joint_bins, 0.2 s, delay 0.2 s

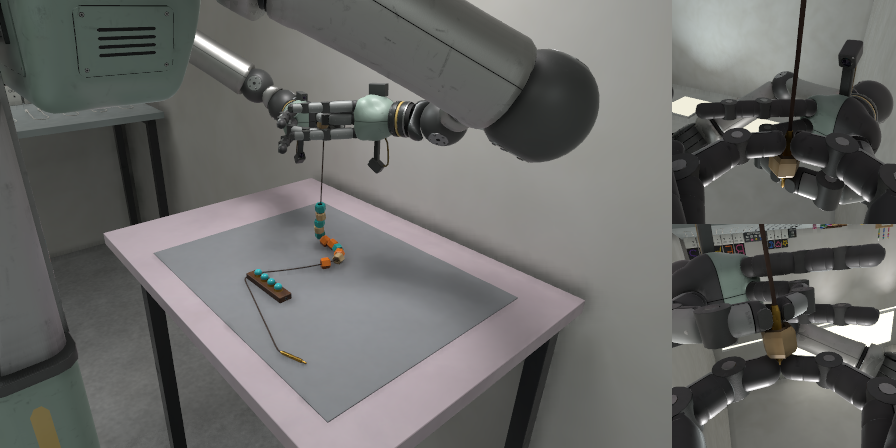R joints 53 44 -73 97 -37 48 -48, 436 23 283, -32 94 -7, -95 -32 4, 0, tips 0 -12 129, 23 92 138, 0 5 131, -23 91 138. L joints 64 47 -101 93 -6 60 -40, 435 19 250, -32 -95 0, 95 -32 0, 2, tips 0 13 129, 23 -80 145, 0 -6 131, -23 -80 144. Torso joints 890. Base. Camera -137 -668 487, 60 67 -43, 75 -66 2

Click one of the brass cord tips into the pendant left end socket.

128 128 128 128 128 128 128 0 128 128 128 128 126 129 128 128 128 128 126 129 128 128 128 128 128 128 128 55 128 130 128 128 120 123 128 123 128 128 120 123 128 128 128 128
